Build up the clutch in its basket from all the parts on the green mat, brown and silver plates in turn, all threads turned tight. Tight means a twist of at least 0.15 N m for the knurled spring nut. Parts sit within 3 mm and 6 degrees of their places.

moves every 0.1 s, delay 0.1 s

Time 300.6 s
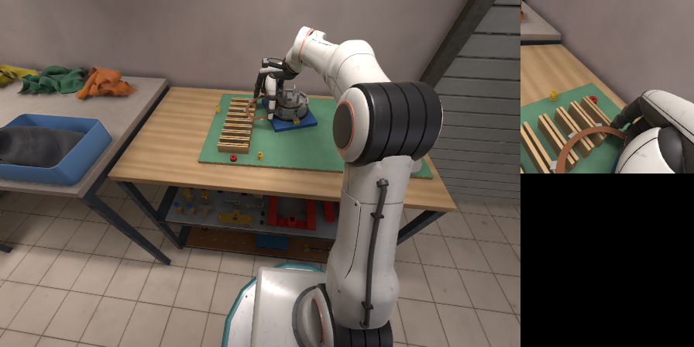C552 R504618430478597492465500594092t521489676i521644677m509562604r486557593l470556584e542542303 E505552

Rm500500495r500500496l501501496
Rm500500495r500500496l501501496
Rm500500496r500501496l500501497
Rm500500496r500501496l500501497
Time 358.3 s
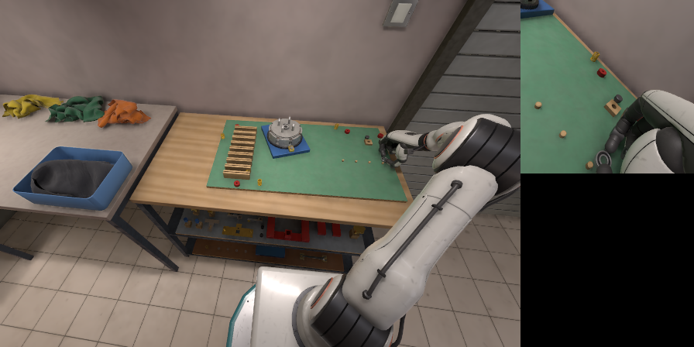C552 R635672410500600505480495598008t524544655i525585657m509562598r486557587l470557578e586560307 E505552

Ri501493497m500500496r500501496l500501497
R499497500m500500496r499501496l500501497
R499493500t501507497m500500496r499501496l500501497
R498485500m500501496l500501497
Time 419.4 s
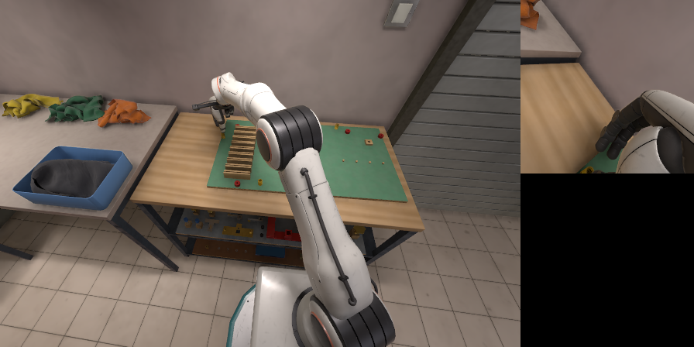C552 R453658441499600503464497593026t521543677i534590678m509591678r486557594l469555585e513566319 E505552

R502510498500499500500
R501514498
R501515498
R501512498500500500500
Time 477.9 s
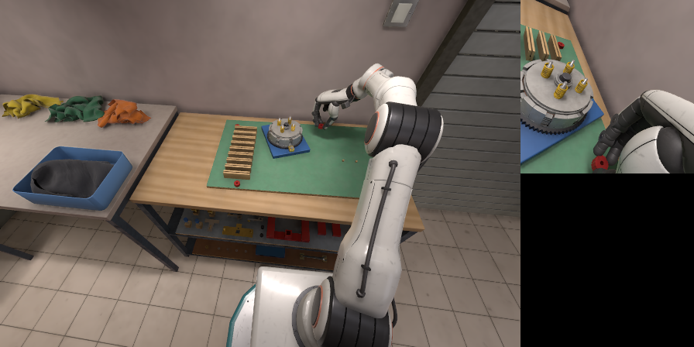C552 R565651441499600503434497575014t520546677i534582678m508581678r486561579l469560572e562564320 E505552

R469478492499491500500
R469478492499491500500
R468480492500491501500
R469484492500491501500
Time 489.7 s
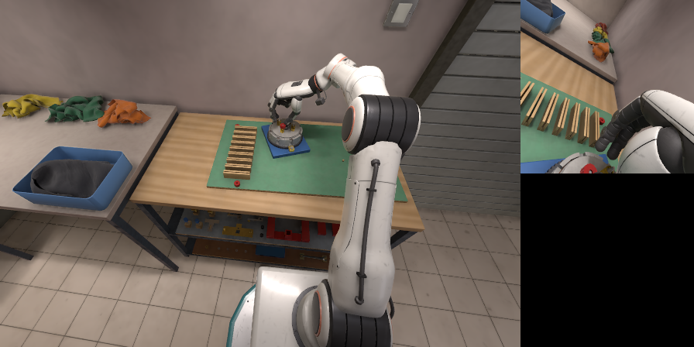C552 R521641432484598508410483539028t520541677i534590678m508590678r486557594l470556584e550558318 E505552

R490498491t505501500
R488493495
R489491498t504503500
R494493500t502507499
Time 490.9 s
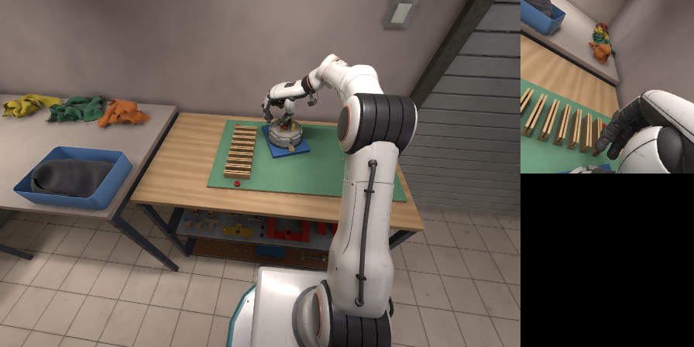C552 R514639436485599507410483539022t523547676i534590678m508590678r486557594l470556584e548558323 E505552

R511501507
R514500504t496491502
R514501499t495489503
R512501493t496487503
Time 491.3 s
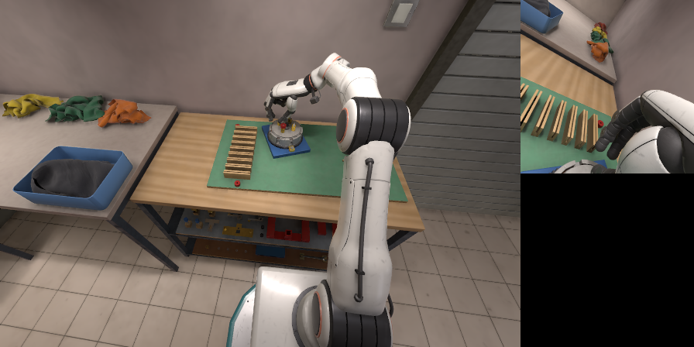C552 R518642436484598507410482539019t522550675i534590678m508590678r486557594l470556584e550563322 E505552

R509502489t498485503
R504502486t502486502
R499502485
R494502486t507492502
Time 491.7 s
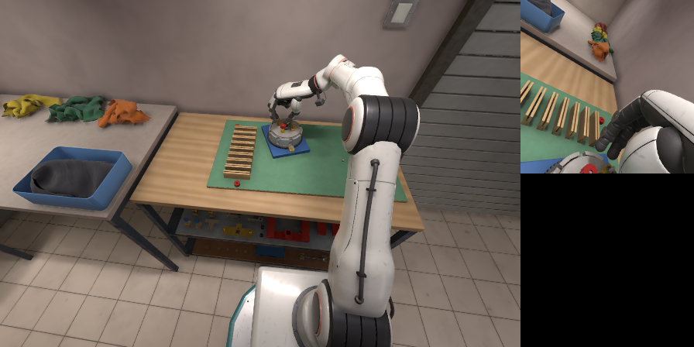C552 R521642432484598508410482539031t515538677i534590678m508590678r486557594l470556584e550559318 E505552

R490497490t507499501
R487488495t506505500
R490486499t504508499
R496492502t501509499
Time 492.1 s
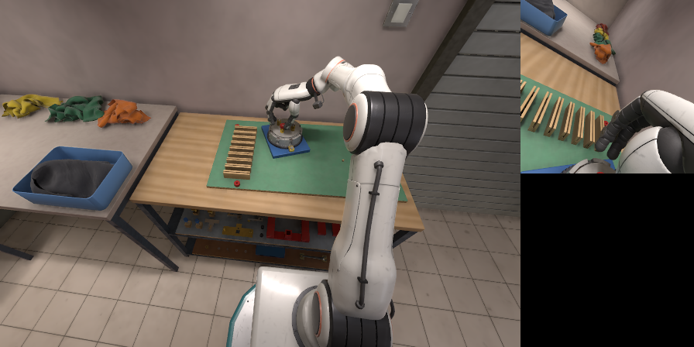C552 R516640429484598508410482539035t523534678i534590678m508590678r486557594l470556584e548556316 E505552

R501503502t499506499
R501513500t498504499
R499514500
R494512502t498501500
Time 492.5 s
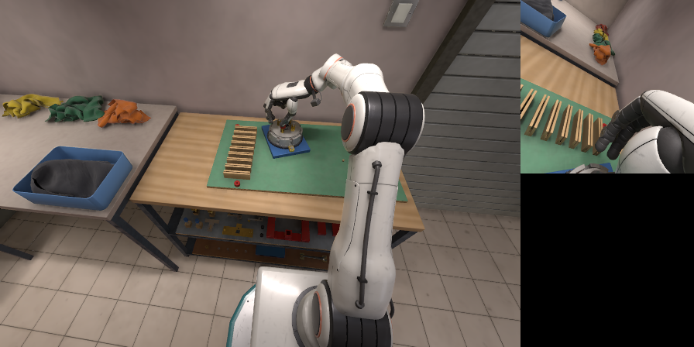C552 R516640430484598508410482539027t523542677i534590678m508590678r486557594l470556584e549557317 E505552

R493511507
R496511510t498499501
R501510511t498498501
R506505511t497494501
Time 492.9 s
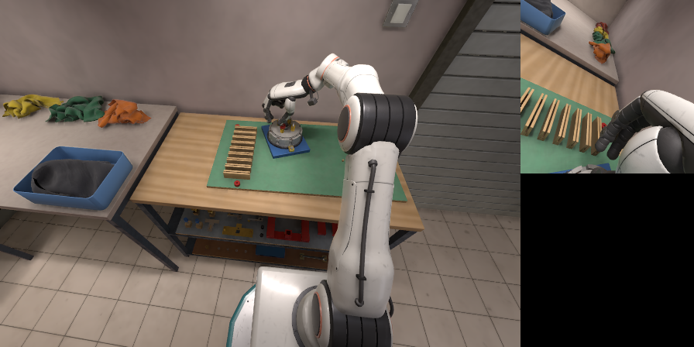C552 R514640436485599507410483539021t523548676i534590678m508590678r486557594l470556584e548558324 E505552

R511501507t496492502
R514501503t496490502
R515500498t496488502
R514499493t497485503
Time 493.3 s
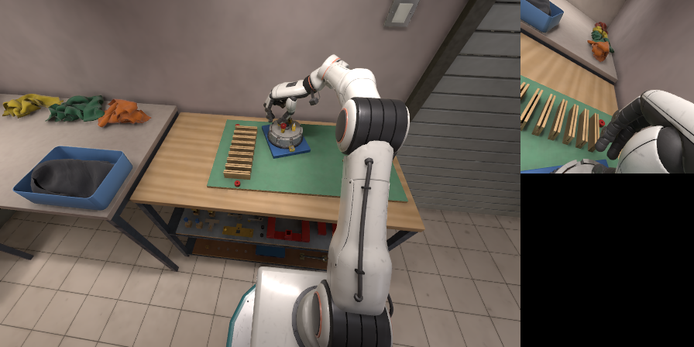C552 R517643436484598507410483539018t521551675i534590678m508590678r486557594l470556584e550563322 E505552

R509500488t500484503
R503501486t504486503
R498501485t507491502
R494499487t507499500
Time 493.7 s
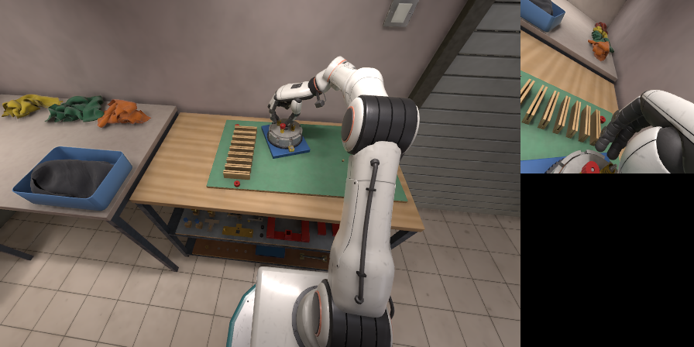C552 R521644432484598508410482539035t516533678i534590678m508590678r486557594l470556584e550559318 E505552

R490494491t506503499
R488485495t504507499
R490484499t502509499
R496490502t500510499
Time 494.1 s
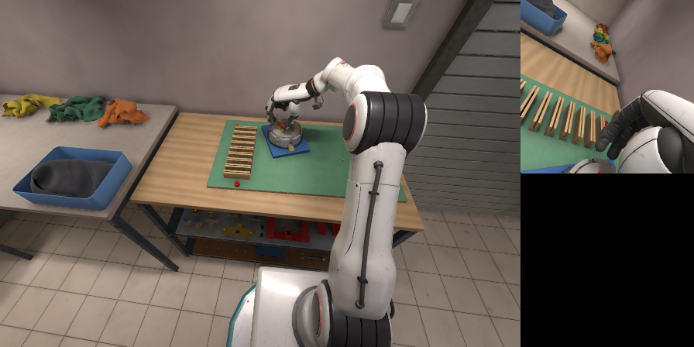C552 R517641429484598508410482539036t523533678i534590678m508590678r486557594l470556584e549556316 E505552

Rt498506499
R502500500
hold
Rt499500500
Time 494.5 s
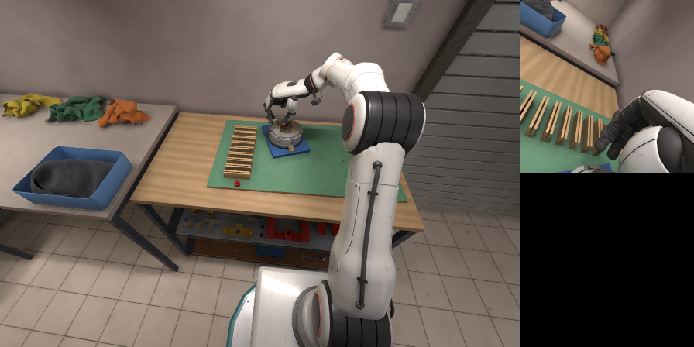C552 R516639430484598507410482539026t522543677i534590678m508590678r486557594l470556584e549556316 E505552

hold
hold
hold
R501499499
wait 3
R504499500499496498500t500502500i500499500
R507499501498492495500t500506498i499497499m500498499r500500498l500500499
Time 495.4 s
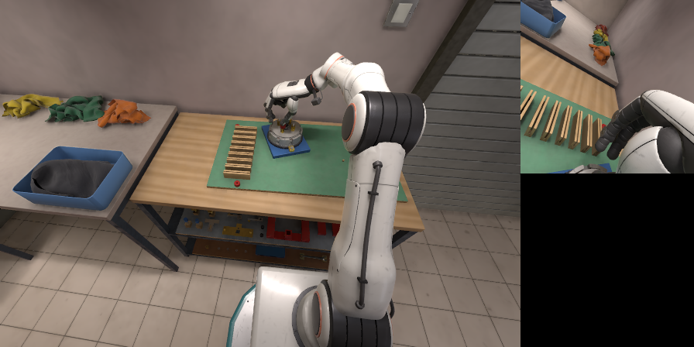C552 R517639430485599507409484537026t521543677i534590678m508590678r486557594l470556584e549558317 E505552

R509500501498489493500t500502500i500499500m501500500r499500500l500499500
R510500501498487492500t500505499i500497500m500498500r500500498l500500499
R510500501497488493500t501508498i500496499m500496499r500500496l501501496
R509500501497491495500t500498501i500501500m500499501r500500501l500500501
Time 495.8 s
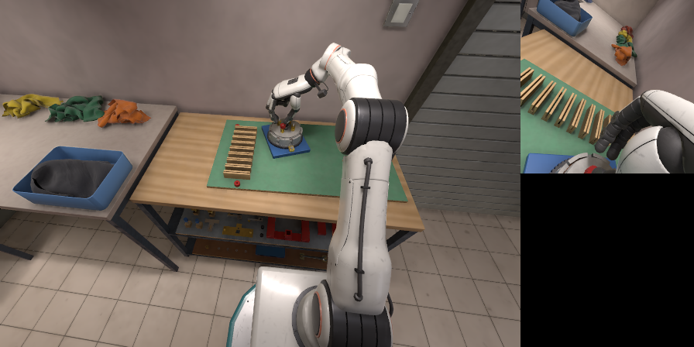C552 R522639431495600502402495520016t522550675i534586678m509588677r486557591l470556582e549566325 E505552

R505500500499495497500
Rm500502501
hold
Rt500499500
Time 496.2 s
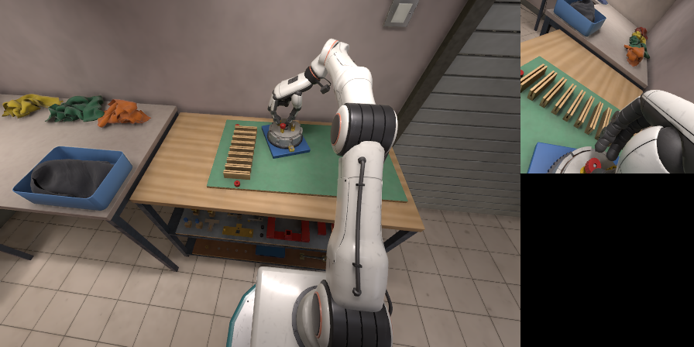C552 R523639431498600501401498516023t521545677i534589678m509589678r486557594l469555585e549568327 E505552

Rl501500500
R500501499
R500504499
R500507499
R500508499500499500500
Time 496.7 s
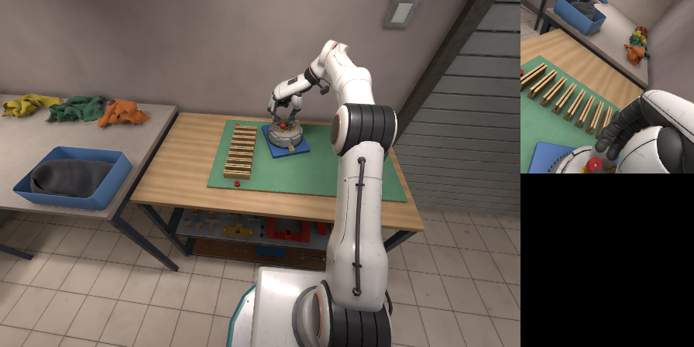C552 R523641431498600501401498516023t521544677i534589678m509589678r486557594l470555585e549569327 E505552

R500507498
R500505498
hold
hold
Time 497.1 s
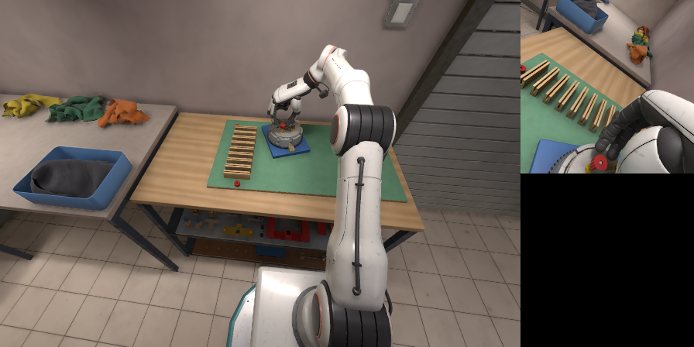C552 R523644430498600501401498515024t521544677i534589678m509589678r486557594l470555585e549569327 E505552

hold
Rt500501500i500495500m500495500
hold
Ri500495500m500495500
Ri500495500m500495500
Ri500500499m500495500
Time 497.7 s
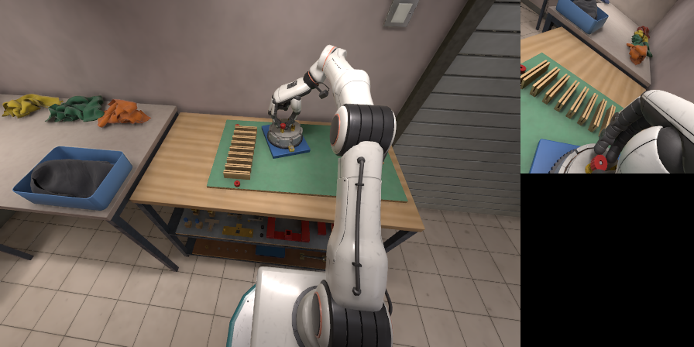C552 R523644430498600501401498515019t521544677i534584678m509583678r486557594l470555585e549569327 E505552

Ri500501500m500495500
Rt500506499i499496499m500498499
Rt501513496i499492498m500496497r500501497l500501497
Rt501514496m500495497r500500496l501500496
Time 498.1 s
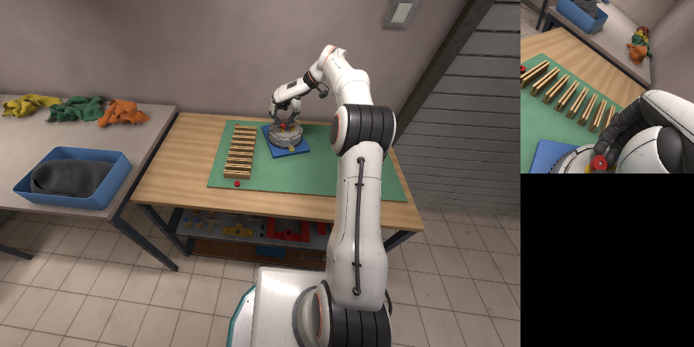C552 R523644431498600501401498515017t521544677i534584678m509580679r486557594l470555585e549569327 E505552

Rt501515496i499492498m500494497r500500496l501501496
Rt501515496i498492498r500500496l501501496
Rr500500496l501501496
Rm499494497r500501496
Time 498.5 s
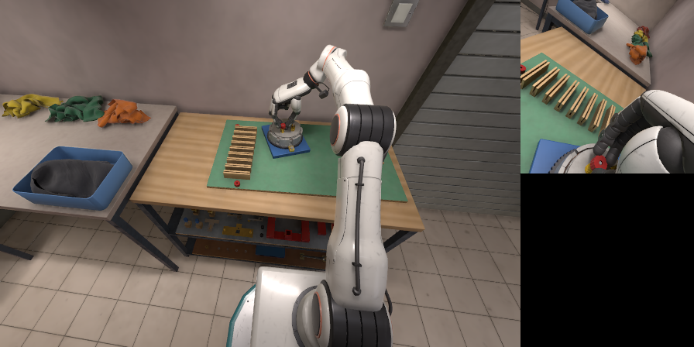C552 R523644431498600501401498515014t521546677i534583678m509580678r486557589l470557580e549569327 E505552

Rr500501496l500501497
hold
R500500499500504500500t502516496r500501496l500501497
R500500499500510500500
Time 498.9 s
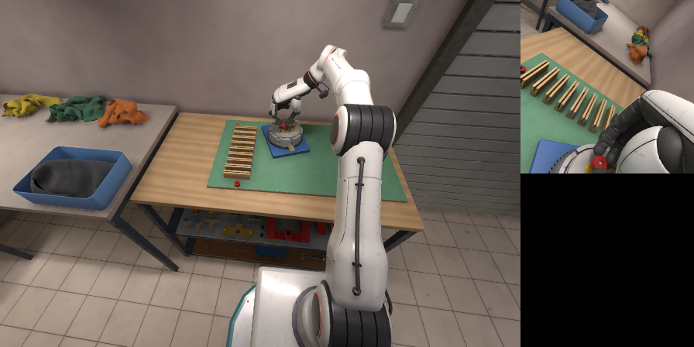C552 R523644430498600501401498515014t521546677i534583679m509580677r486558584l470558576e549569327 E505552

R501499499500517500500i498491497r499501497l500501497
R501499499500524500500t503517495m500493497r499502498
R500500499501528500500t504519494i498490496m500492497l500501499
R500500499501530499500t504517495i498491497m500493497r500502499
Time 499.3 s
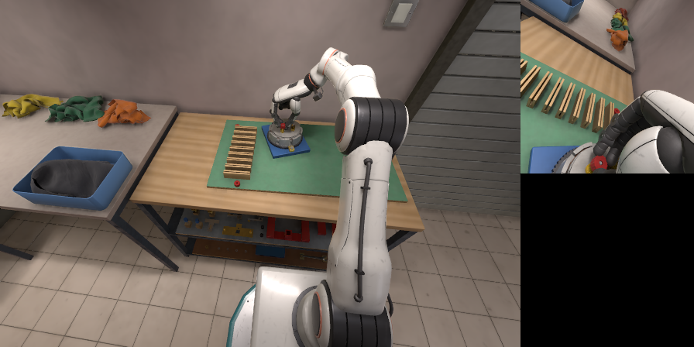C552 R523644431498600500408498539014t519546677i534582678m509580677r486559580l469559573e548561321 E505552

R500499499501530499500t505519494i498490497r500502499
R500499499501530500500t505521494m499492497
R500499499501529499500m499492496
R500500499501526499500t506521494i498490496
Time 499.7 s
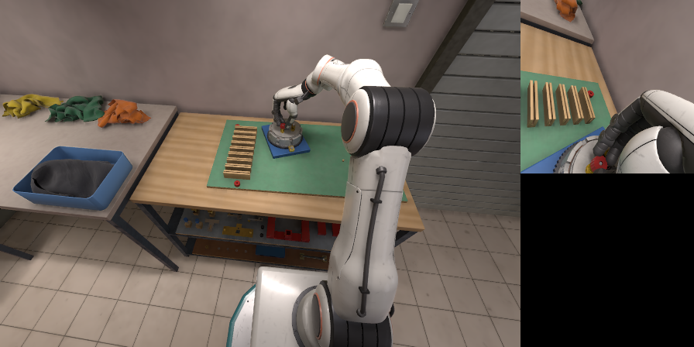C552 R523644431498600501439498579013t519546676i534581678m509580677r486561579l469560572e544548307 E505552

R500500499501525499500
R500500499501522499500
R500500499501520498500
R499500499501519498500
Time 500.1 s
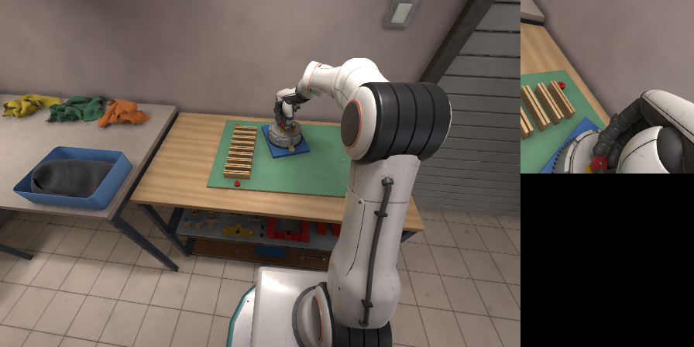C552 R523641433499600502471498596012t518547676i535581678m508579677r486561579l469560572e541542304 E505552

R499500499500519499500t508521493m500493497
R499500499500519499500
R500500499500519499500
R499500499500520499500
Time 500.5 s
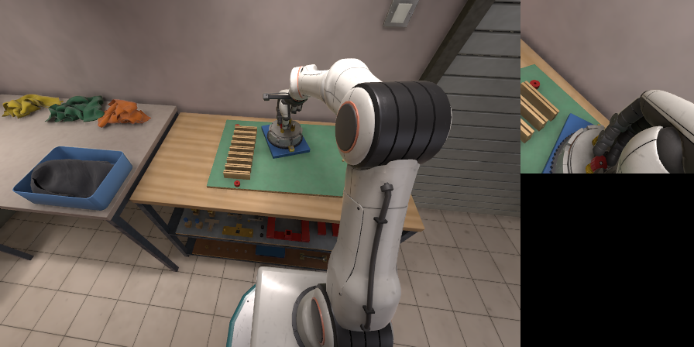C552 R523641433500600502500498600012t518547676i535581678m508579677r486561579l469560572e538541302 E505552

R499500499500521499500t509520494i497489496
R499500500500521499500
R499499500500519499500
R500499500500515499500
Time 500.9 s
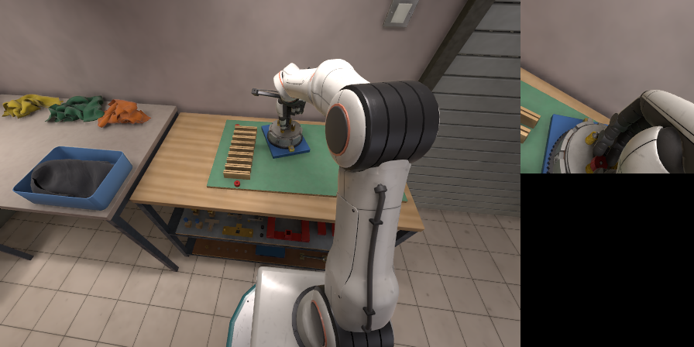C552 R523641433500600502530498595012t519547676i535581678m508579677r486561579l469560572e534541303 E505552

R500499500500508499500
R500499500500503499500
Rt510521494m500493497
hold
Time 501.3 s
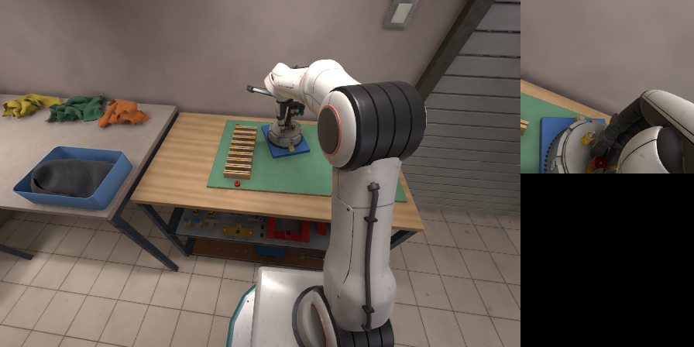C552 R523641433501600502540497592012t519547676i535581678m508579677r486561579l469560572e533542303 E505552

R500499500500501500500
R499499500500505500500
R499499500500510500500
R499499500500515499500
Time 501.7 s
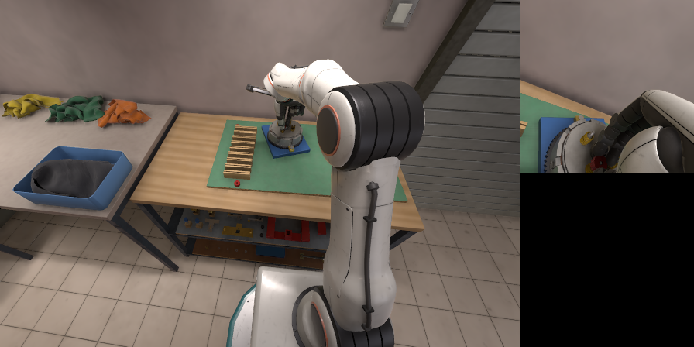C552 R523641433501600502543497590012t519547676i535581678m509579677r486561579l469560572e533542304 E505552

R499499500500519499500t511521494i496488496
R499499500500521500500
R499499500500521500500
R499500500500521499500
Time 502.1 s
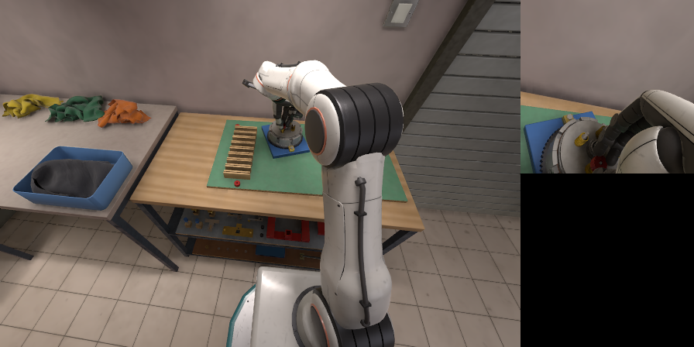C552 R523641433501600502568497573013t520547677i534582678m509579677r486561579l469560572e529546309 E505552

R499500501500521499500
R500500500499521500500
R500500500499520500500
R500501499500516500500
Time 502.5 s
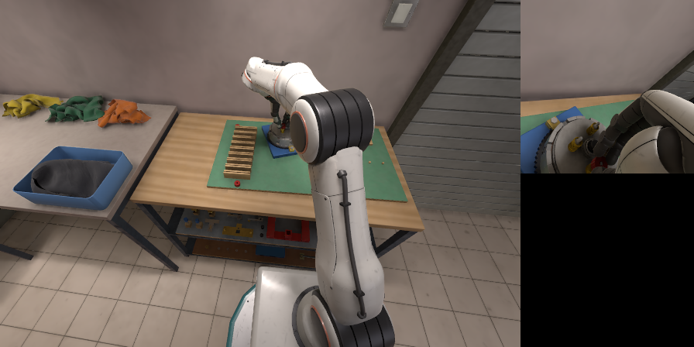C552 R523641433502600501587498549012t522547677i533581678m509581678r486561579l469560572e525553316 E505552

R500501499500511499500t508516495i498491496
R501503498499506499500t502508498i499495498m499492497r500500501l501499501
Rt495501499i501501500m500494497r500499503l501499502
R501504498
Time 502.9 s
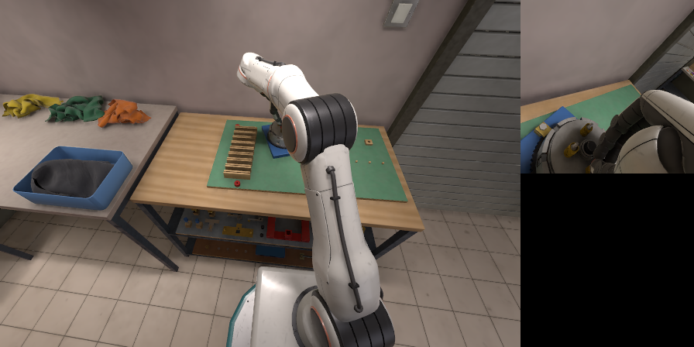C552 R523640433503600502593497537002t527555675i532575676m509581678r486561580l469559573e523555318 E505552

Rt496503499i501500500m500494497r500499502l501499502
Rt496504499
Rt495500500i500504501m500497498r500499503l501499502
Rt495494502i501509502m500503499r500496505l500499504
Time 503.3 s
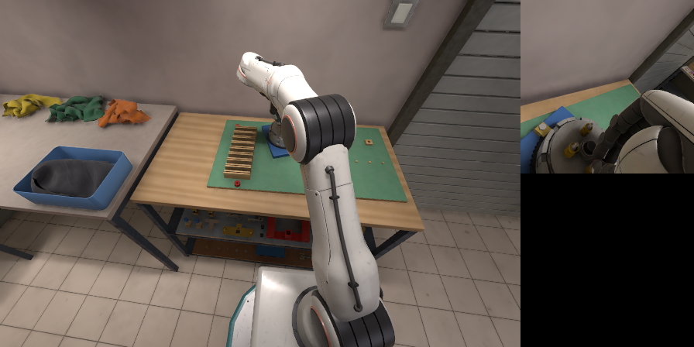C552 R523640433503600502593497537003t527555674i533576676m509582678r486559583l470558576e523555318 E505552

R501504498t495490503i501512502m500507500r500498509l500499504
Rt495488502m500507500
Rt495487503r499501505l500500502
Rt494486503m500501500l500500502
